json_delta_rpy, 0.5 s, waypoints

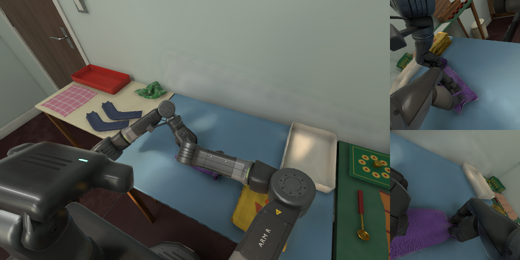R 500 -68 34, 3 -3 -100, 76 -65 4, 6, tips 14 28 125, 21 48 125, 3 50 126, -12 48 122, -27 49 109. L 508 81 33, -2 -3 -100, 34 94 -3, 5, tips 17 -32 125, 23 -52 126, 4 -53 126, -13 -48 122, -27 -49 109. Base. Camera 117 -206 725, 58 34 -74, 45 -89 -5

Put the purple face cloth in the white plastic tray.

{"right": {"position": {"x": 4.9, "y": -3.2, "z": 29.8}, "rotation": {"roll": 0.0, "pitch": 0.0, "yaw": 1.7}, "grip": 0.00, "thumb": {"thumb_x": 3.8, "thumb_y": 29.0, "thumb_z": -10.1}, "index": {"index_x": -1.4, "index_y": -13.9, "index_z": -5.5}, "middle": {"middle_x": 1.6, "middle_y": -8.9, "middle_z": -4.2}, "ring": {"ring_x": -0.4, "ring_y": -0.6, "ring_z": -0.1}, "little": {"little_x": -0.3, "little_y": 0.2, "little_z": 0.0}}, "left": {"position": {"x": 0.3, "y": -1.7, "z": 29.1}, "rotation": {"roll": 0.0, "pitch": 0.1, "yaw": 1.7}, "grip": 0.00, "thumb": {"thumb_x": 0.7, "thumb_y": -26.8, "thumb_z": -10.1}, "index": {"index_x": -2.5, "index_y": 13.7, "index_z": -6.0}, "middle": {"middle_x": 0.8, "middle_y": 8.5, "middle_z": -4.2}, "ring": {"ring_x": 0.2, "ring_y": 0.7, "ring_z": -0.3}, "little": {"little_x": 0.1, "little_y": 0.0, "little_z": 0.0}}, "base": {"forward": -0.1, "left": 0.0, "turn_left": 0.0}}
